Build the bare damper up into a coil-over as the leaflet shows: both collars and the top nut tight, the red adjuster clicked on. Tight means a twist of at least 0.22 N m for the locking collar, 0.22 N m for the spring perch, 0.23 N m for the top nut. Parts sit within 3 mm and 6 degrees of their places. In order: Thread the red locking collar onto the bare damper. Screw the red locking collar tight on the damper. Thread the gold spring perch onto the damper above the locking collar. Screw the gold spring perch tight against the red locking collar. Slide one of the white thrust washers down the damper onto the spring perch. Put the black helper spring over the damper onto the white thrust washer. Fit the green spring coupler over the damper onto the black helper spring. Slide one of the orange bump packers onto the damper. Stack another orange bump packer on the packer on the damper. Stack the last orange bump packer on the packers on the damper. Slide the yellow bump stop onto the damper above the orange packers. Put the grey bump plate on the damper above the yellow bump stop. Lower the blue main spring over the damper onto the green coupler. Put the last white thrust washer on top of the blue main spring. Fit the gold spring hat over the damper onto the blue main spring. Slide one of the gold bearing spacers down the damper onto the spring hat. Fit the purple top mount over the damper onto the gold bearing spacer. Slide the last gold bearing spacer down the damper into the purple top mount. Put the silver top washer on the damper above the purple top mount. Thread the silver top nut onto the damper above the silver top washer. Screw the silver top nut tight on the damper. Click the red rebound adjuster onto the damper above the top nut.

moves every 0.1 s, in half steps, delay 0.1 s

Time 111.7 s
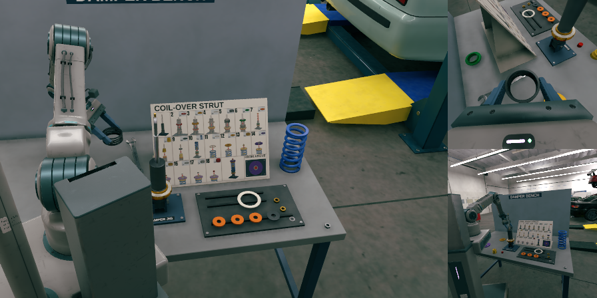C538 R420721546570571487482500402070e411612501

R543408447e537412448
R541408449
R540406451
R538404452
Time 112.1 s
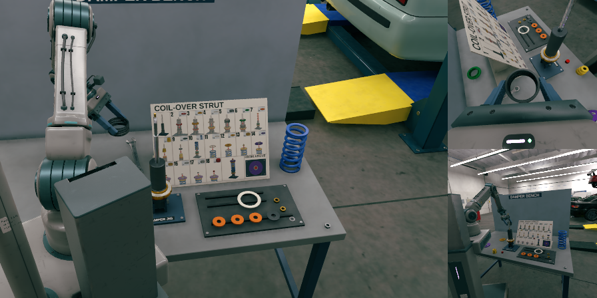C538 R428705537569571487482500402070e416598492

R536402452
R538402452
R538404452
R543408448498502499500
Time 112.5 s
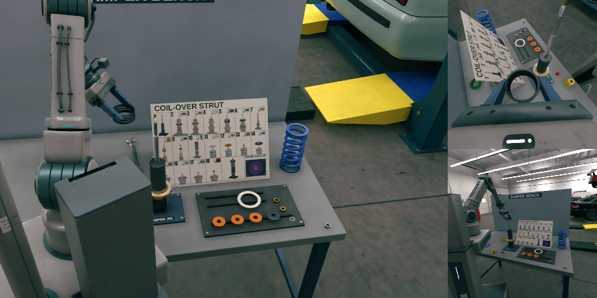C538 R436685527569571487482500402070e421582475

R547414446498504499500
R554420442
R561428438500504500500
R568438434500504500500
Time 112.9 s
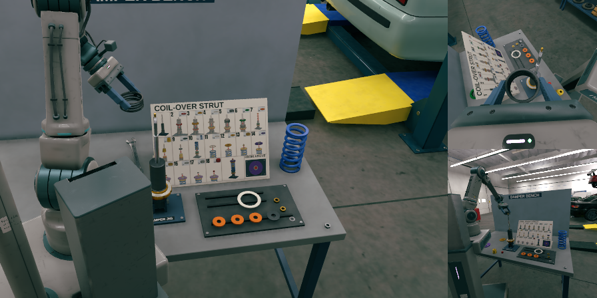C538 R447665514569571485480499402070e425569451

R571454436500506498500
R565492443500506498500
R551536457
R531576476500502500500
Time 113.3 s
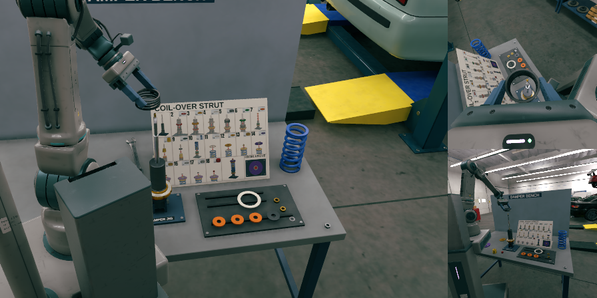C538 R461659501569571483477499403070e427566440

R511600493
R500610500e517528586
R499612502
R498612500
